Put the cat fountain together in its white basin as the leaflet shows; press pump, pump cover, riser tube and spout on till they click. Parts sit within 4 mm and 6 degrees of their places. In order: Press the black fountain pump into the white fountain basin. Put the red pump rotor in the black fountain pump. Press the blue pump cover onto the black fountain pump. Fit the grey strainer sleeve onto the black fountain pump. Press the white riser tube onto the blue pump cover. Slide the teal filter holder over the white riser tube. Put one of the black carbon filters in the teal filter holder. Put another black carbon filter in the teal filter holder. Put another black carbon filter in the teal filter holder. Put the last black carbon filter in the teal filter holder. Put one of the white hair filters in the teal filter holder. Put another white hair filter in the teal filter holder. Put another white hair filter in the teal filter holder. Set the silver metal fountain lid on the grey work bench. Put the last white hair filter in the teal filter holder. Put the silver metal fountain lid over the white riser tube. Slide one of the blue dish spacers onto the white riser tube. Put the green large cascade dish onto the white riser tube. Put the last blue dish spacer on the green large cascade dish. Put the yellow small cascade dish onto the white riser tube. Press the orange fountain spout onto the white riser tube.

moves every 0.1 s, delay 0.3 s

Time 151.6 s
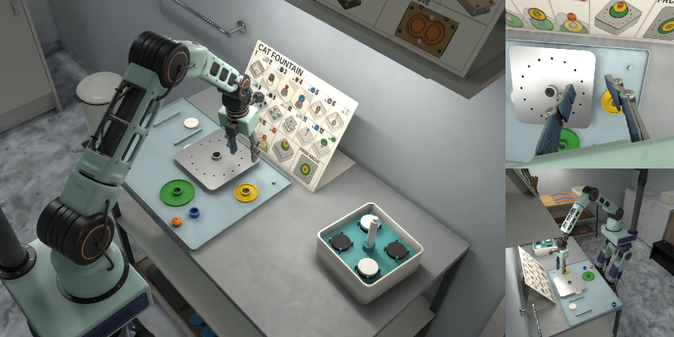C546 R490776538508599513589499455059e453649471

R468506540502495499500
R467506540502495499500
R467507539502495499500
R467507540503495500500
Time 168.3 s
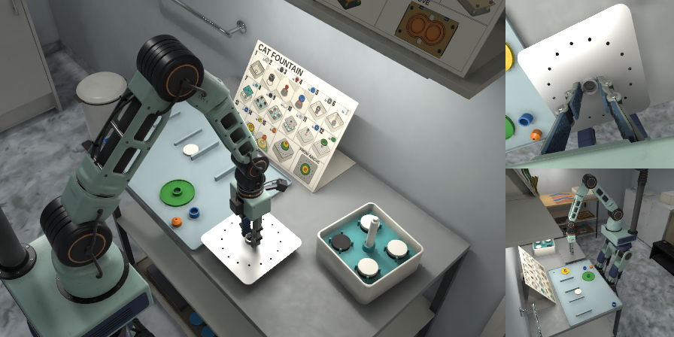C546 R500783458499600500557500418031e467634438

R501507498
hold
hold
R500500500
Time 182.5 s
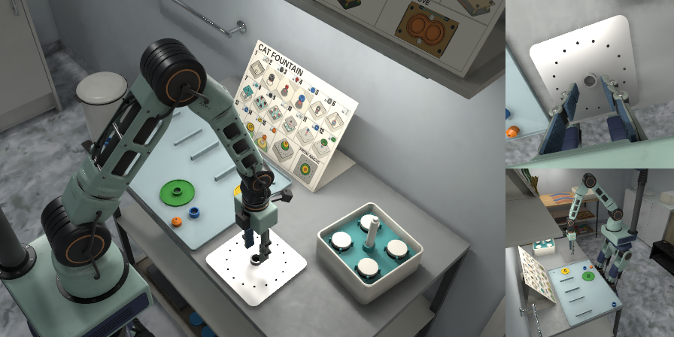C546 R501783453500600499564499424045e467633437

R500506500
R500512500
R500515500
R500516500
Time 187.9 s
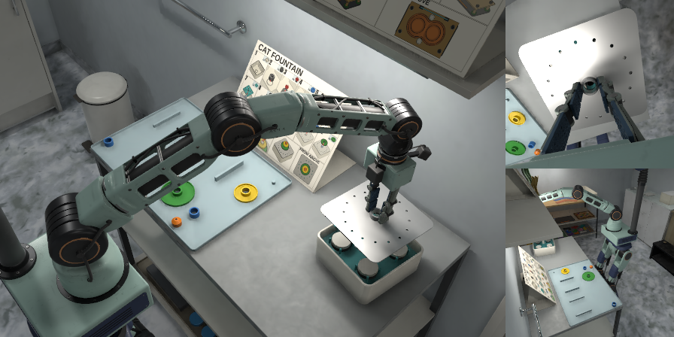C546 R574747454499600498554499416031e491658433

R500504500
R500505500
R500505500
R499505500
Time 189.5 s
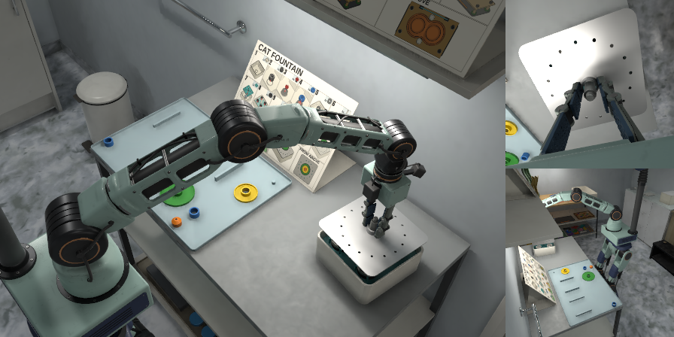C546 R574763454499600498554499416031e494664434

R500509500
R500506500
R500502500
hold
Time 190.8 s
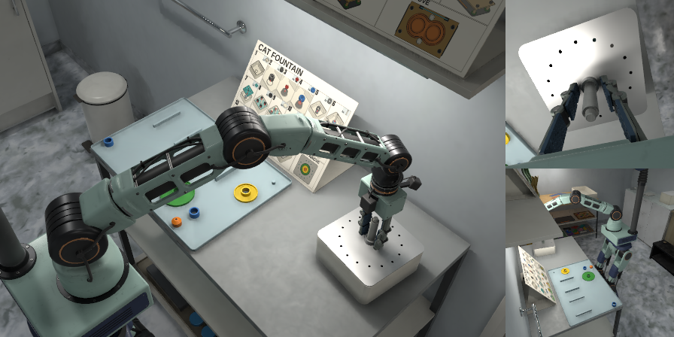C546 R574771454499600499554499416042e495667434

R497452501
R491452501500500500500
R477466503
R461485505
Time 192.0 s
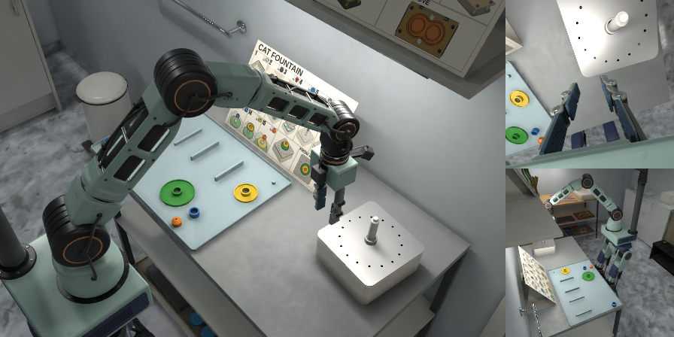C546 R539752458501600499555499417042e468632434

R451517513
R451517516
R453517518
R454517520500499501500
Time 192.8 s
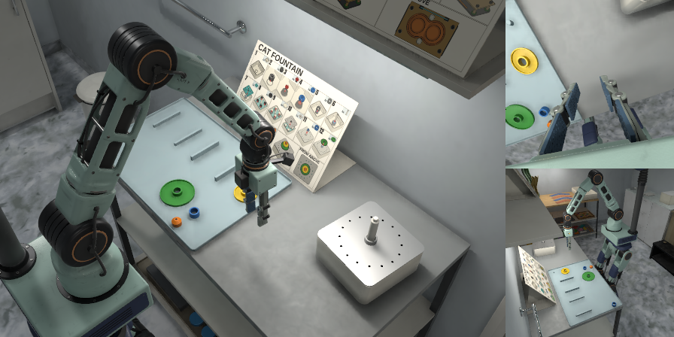C546 R497767471500600499557499418042e452626442

R456517525
R456517525
R459515524
R465513520
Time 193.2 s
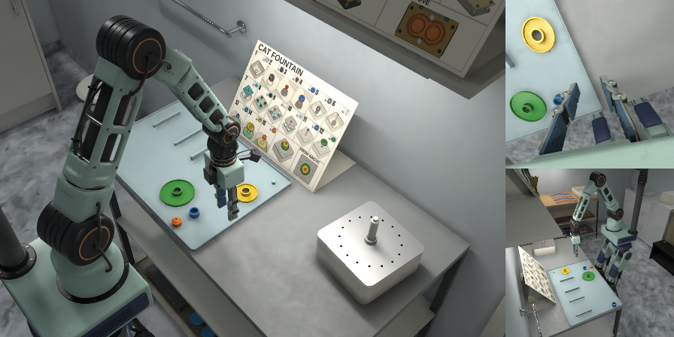C546 R478774482501600499557499418042e446629452

R473511516
R483510510
R492507505
R497503501
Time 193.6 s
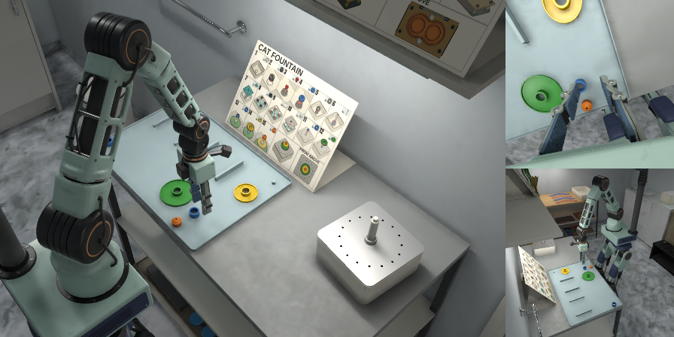C546 R461781491501600499557498418042e438632460

R499500500
hold
hold
R500506500
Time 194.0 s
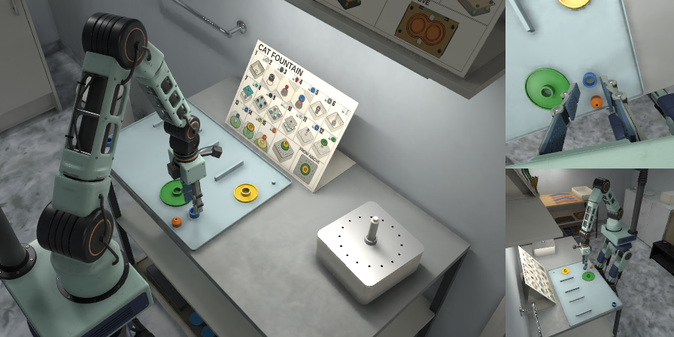C546 R458783493501600499557499418042e438633462

R500513500
R500517500
R500517500
R500513500
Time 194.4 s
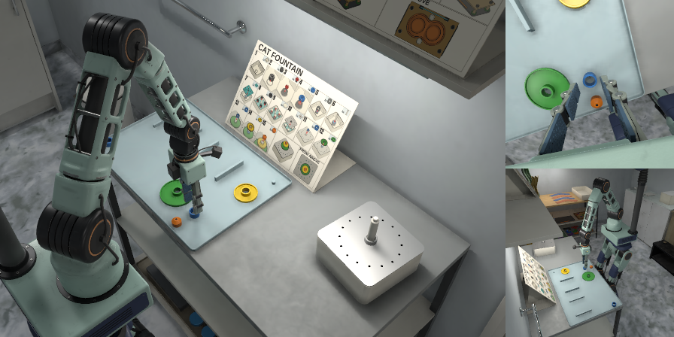C546 R458785493500600499557499418042e439635464

R500508500
R500504500
hold
hold
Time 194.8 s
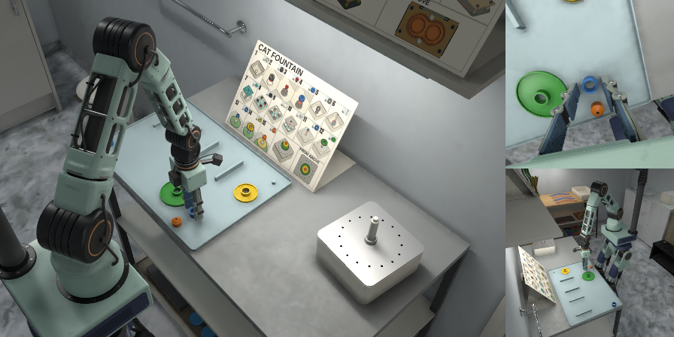C546 R458792493500600499557499418042e441639467

R501500500500500500476
hold
R500500500
hold
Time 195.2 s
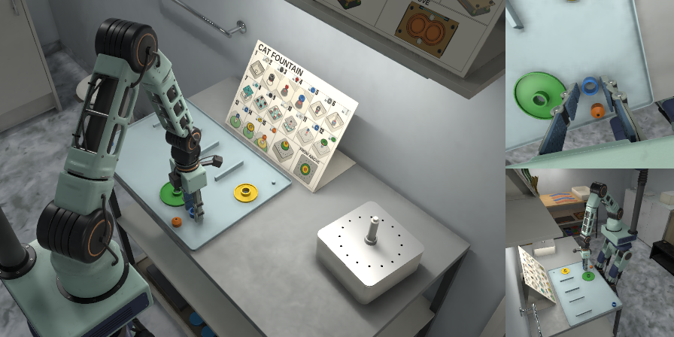C546 R458792493500600499557499418041e441640468

hold
hold
hold
hold
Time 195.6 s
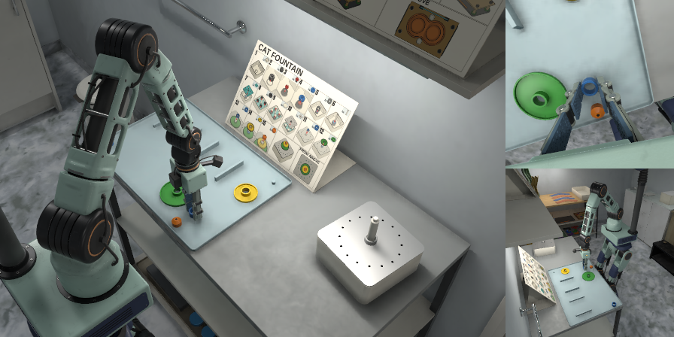C546 R458792493500600499557499418028e441640468

R500490500
R503480499
R514473495
R526470491
R536471488
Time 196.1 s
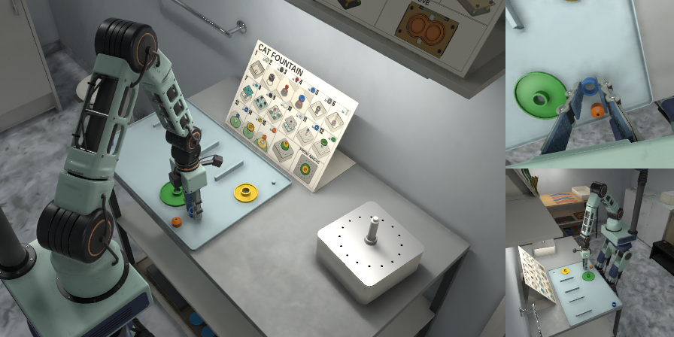C546 R458789494500600499557499418028e440636465

R542475486
R544479485
R546481485
R546483485
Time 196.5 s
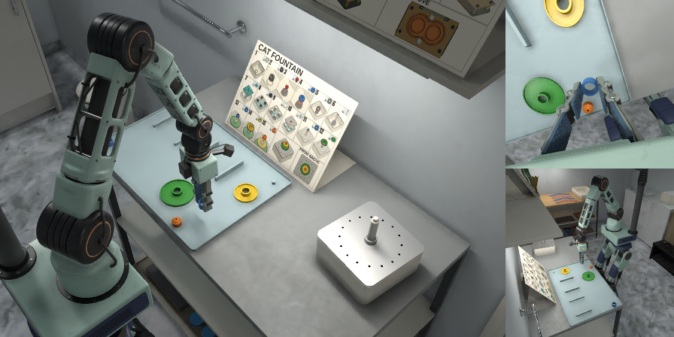C546 R470777489500600499557499418028e444630454

R546484485
R546484485
R547484484
R547485484
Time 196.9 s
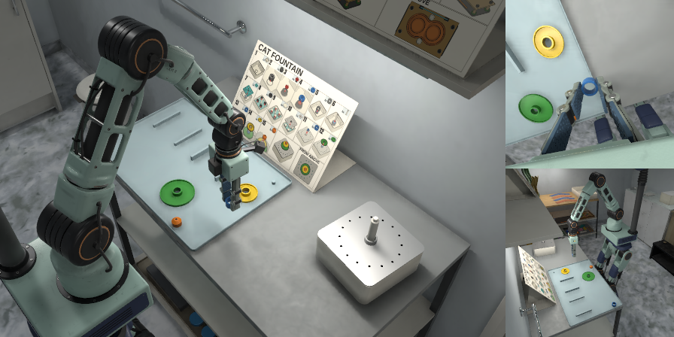C546 R490769482500600499557499418028e452628446

R547485485
R547485485
R546484485
R546484484
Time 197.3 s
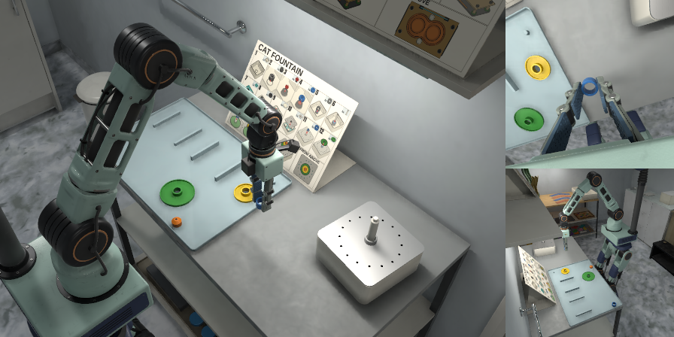C546 R511762475500600499557500418028e459630441

R547484484
R547485485
R546485485
R547485485
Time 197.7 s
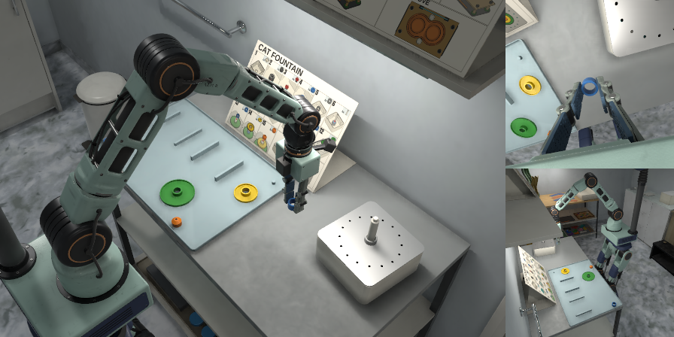C546 R531754468499600499557499418028e468634438

R547485485
R547486485
R546488485
R541493486
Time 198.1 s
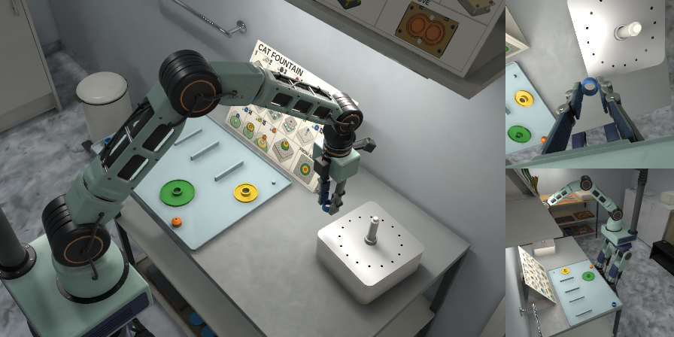C546 R552748461499600499557499418028e478642435

R535498489
R521505494
R508511499
R502508500
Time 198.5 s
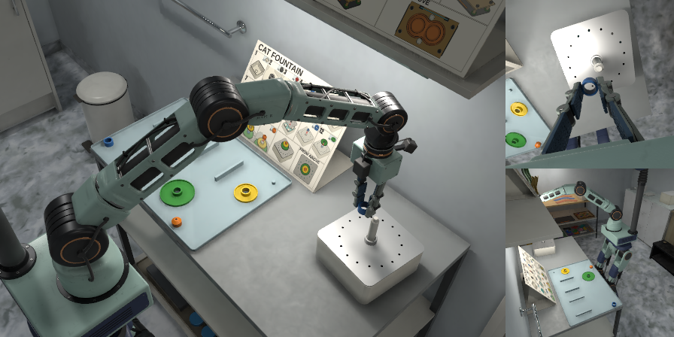C546 R570743455499600499557500418028e489655433

R500502500
hold
hold
hold
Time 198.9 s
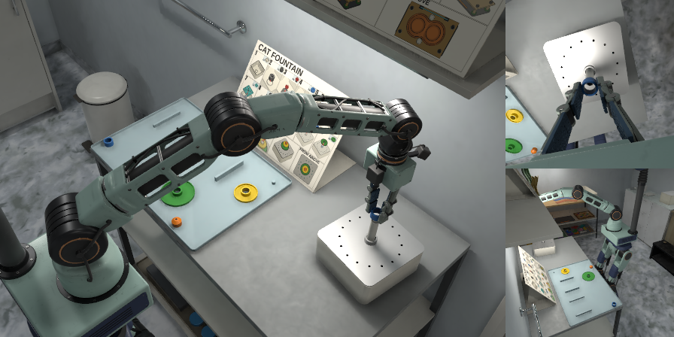C546 R574746454500600499557499418028e491658433

R500502500
R500503500
R500505500
R500505500
R500506500
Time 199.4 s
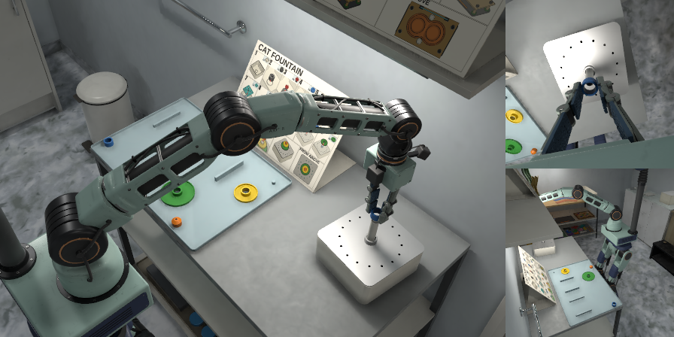C546 R574747454500600499557499418028e491658433

R499506500
R499506500
R500505501
R501505501
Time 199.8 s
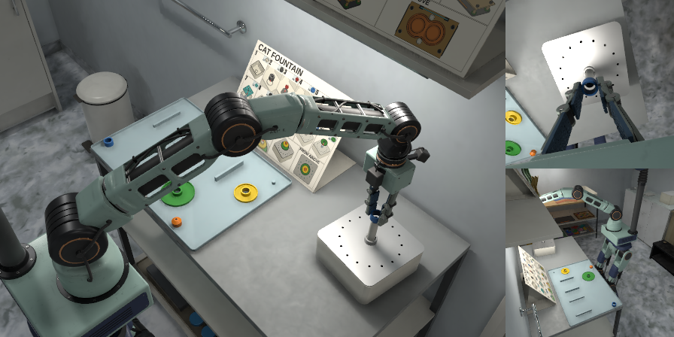C546 R574749454500600499557499418028e491658433

R500505500
hold
hold
R500500500
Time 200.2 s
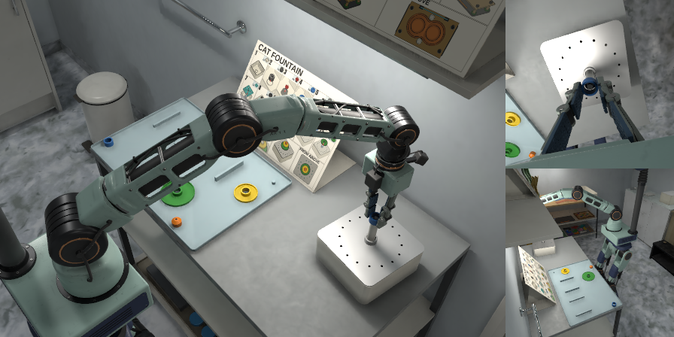C546 R574751454500600499557499418028e492659433

hold
R500503500
R500510500
R500519500
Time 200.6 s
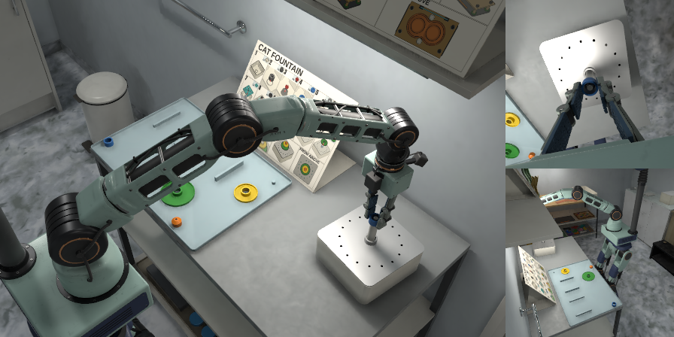C546 R574752454500600499557499418028e492659433

R501524500
R500525500
R500522500
R500516500
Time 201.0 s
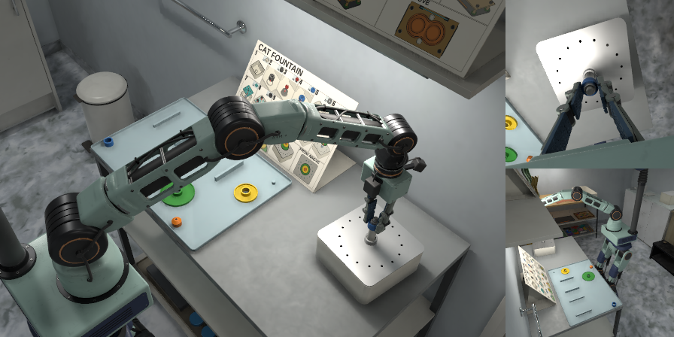C546 R574759454500600499557499418028e493662433

R500511500
R500507500
hold
hold
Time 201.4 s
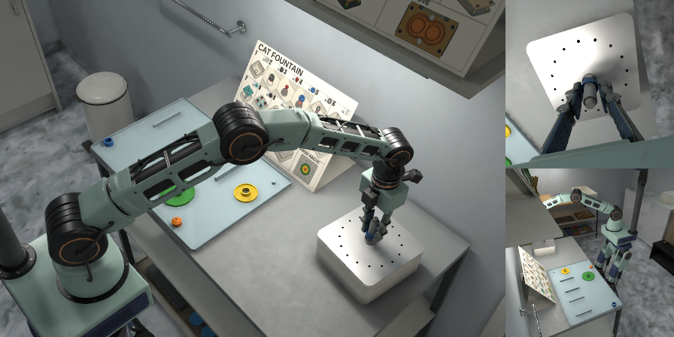C546 R574767454500600499557499418028e494665434

R500500500501500500511
hold
hold
hold
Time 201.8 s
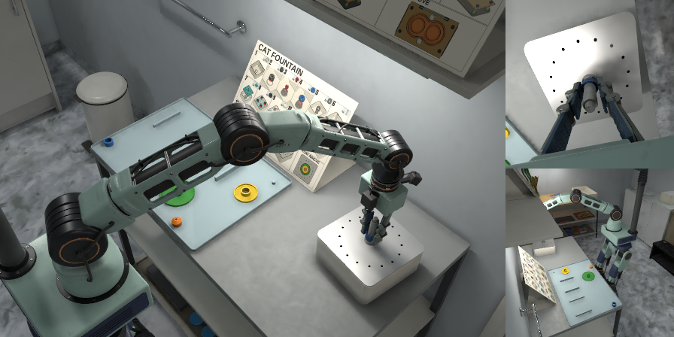C546 R574767454500600499557500418029e495665434

R500499500
R500492499
R500483500
R500470500
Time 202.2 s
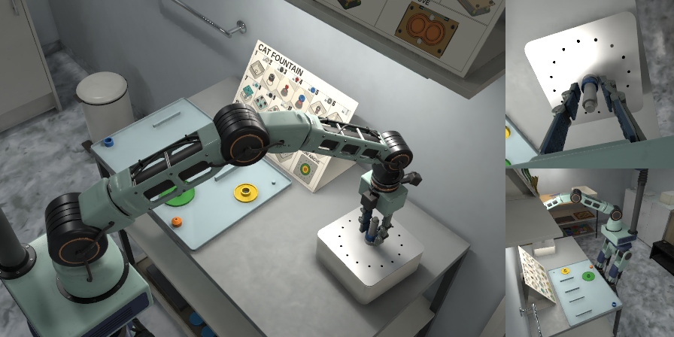C546 R574767454500600500557500418039e495665434

R499459500
R493456502
R482461504
R468477508
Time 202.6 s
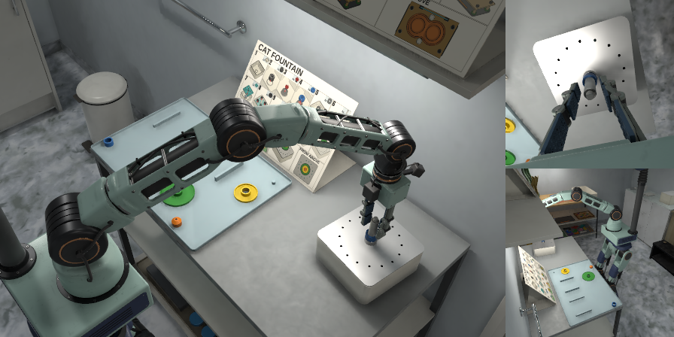C546 R574755454500600500557500418039e492660433

R457494511499500500505
R452507513
R451511513
R452513512
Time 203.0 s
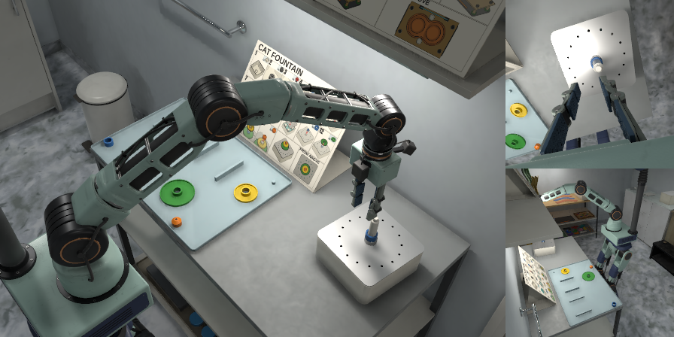C546 R561744457501600499557499418039e481645433

R452514512
R452515512
R453514512
R453514513
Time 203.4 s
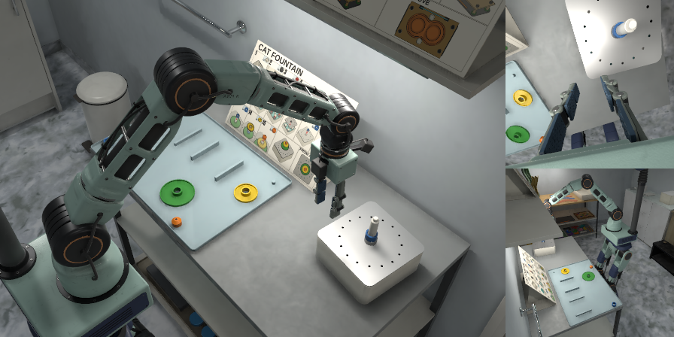C546 R540750463501600499557499418044e469634435

R453514515
R453515516
R453515517
R455514519
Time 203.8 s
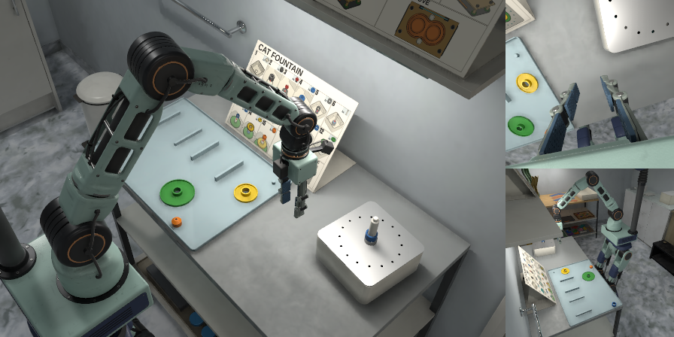C546 R520756469501600499557499418044e460628437

R455515521
R456515522
R457514524
R458514525
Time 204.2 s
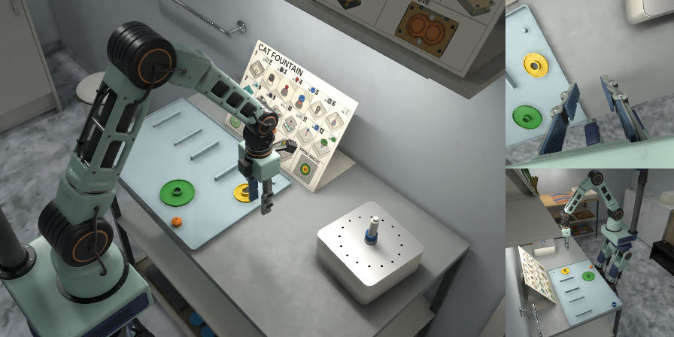C546 R499763477501600499557499418044e453627442

R458515526
R458515527
R459514527
R460514528
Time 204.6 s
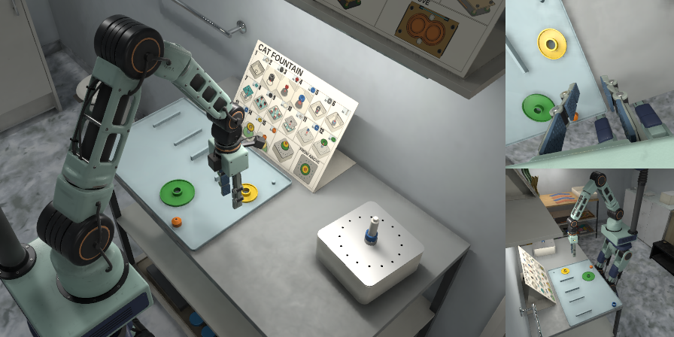C546 R481769488501600499557499418044e446628450

R459514528
R459514528
R460514527
R464513524
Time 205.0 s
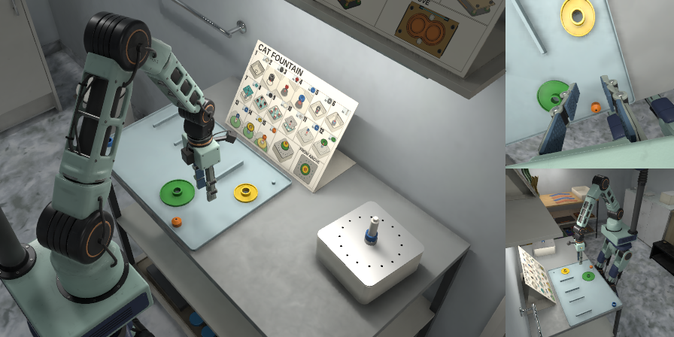C546 R463776500501600499557498418044e438631460

R469511521
R478509515
R487508508
R494505504
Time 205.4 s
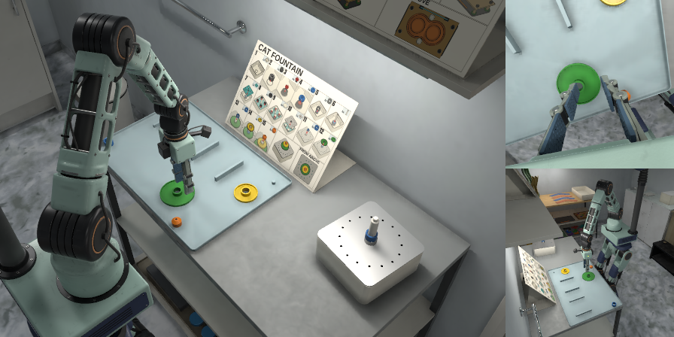C546 R447781511501600499557498418044e430637468

hold
hold
hold
R501506499
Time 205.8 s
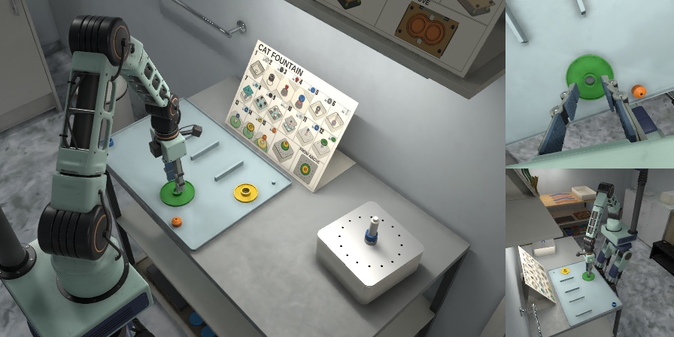C546 R444784514501600499557499418044e428638470

R500511499
R500515500
R500515500
R501512500
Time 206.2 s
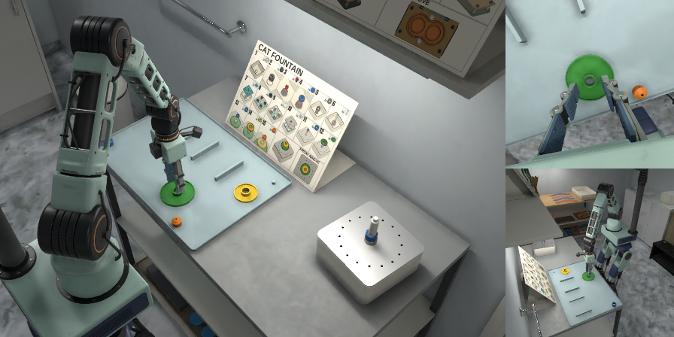C546 R444786513501600499557499418044e429640472

R501507500
R500504500
hold
hold
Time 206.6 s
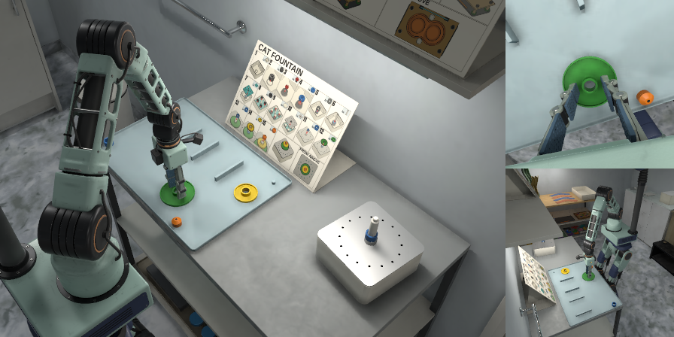C546 R444791513501600499557499418044e430643475

R500499500500499501474
hold
R500500500500500500500
hold
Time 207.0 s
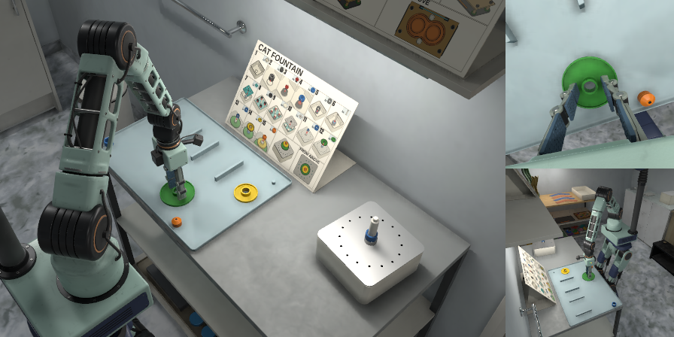C546 R444792513500600499558499418044e430644475

hold
hold
hold
hold
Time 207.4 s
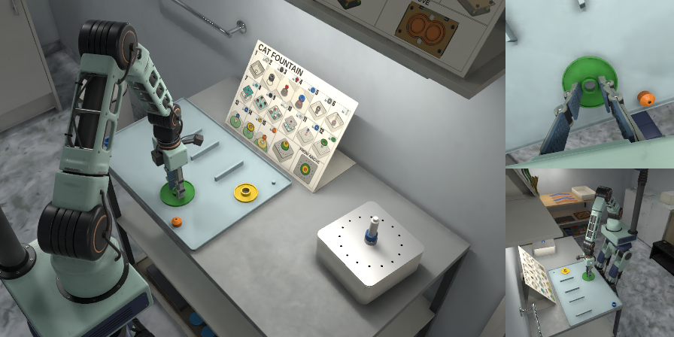C546 R444792513500600499558499418029e430644475

hold
hold
R501490500
R504479499
R515471493
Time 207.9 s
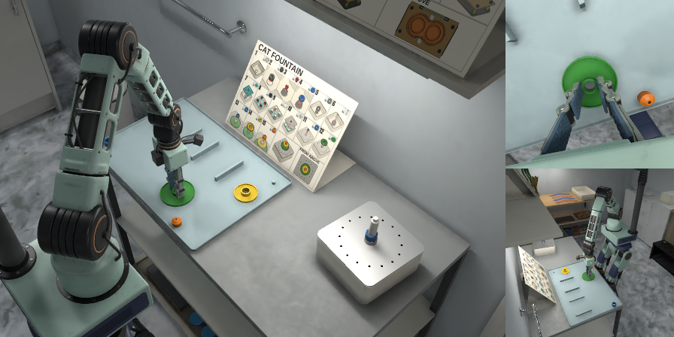C546 R444792513500600499558499418028e430644475

R529468487
R539470482
R543476480e516486478
R545480479
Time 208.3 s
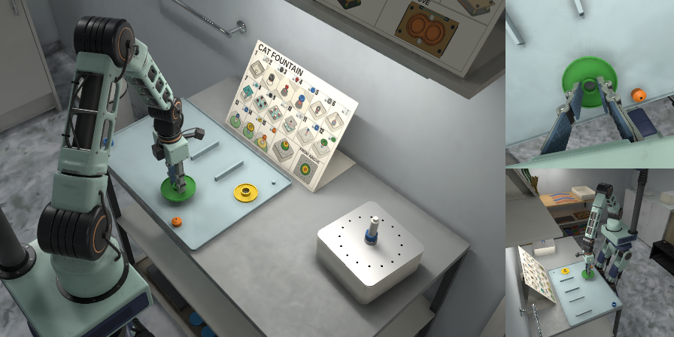C546 R448782511501600499558499418028e432636466

R547482479
R548483479
R547484479
R548484480
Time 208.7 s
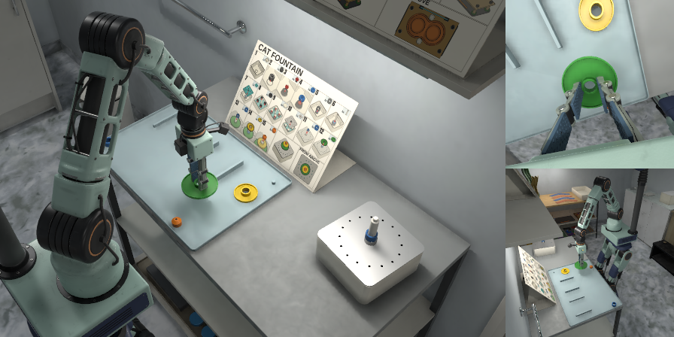C546 R467771503500600499558500418028e441630457

R548484479
R547485479
R548484479
R548485479
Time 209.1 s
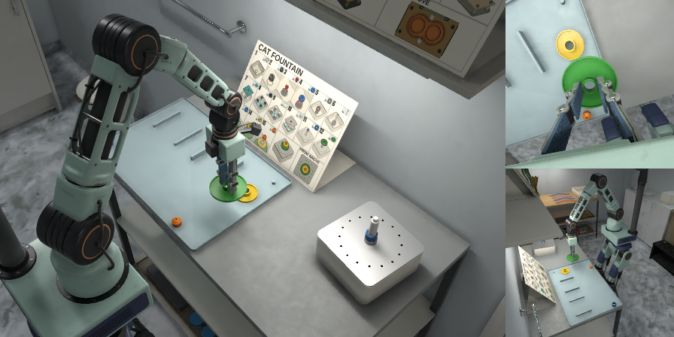C546 R488764493499600499558500418028e449629449

R548485478
R547485478
R547484479
R547484479
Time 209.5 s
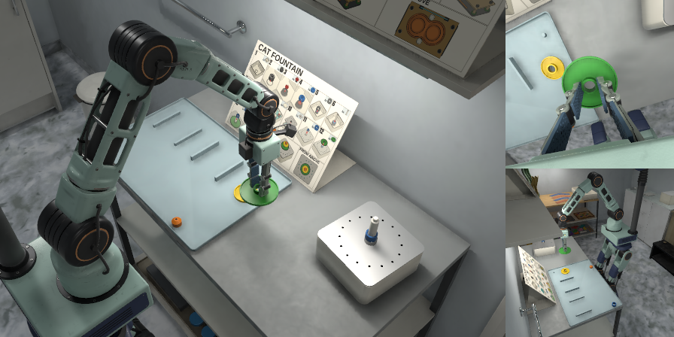C546 R509757484499600499558500418028e457630444

R548484479
R548484479
R547485479
R548485479
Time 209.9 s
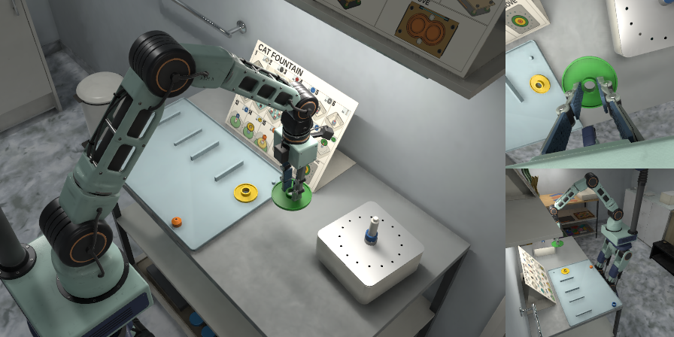C546 R530750474499600499558500418028e466633440

R549486479
R549488478
R548492478
R543499480
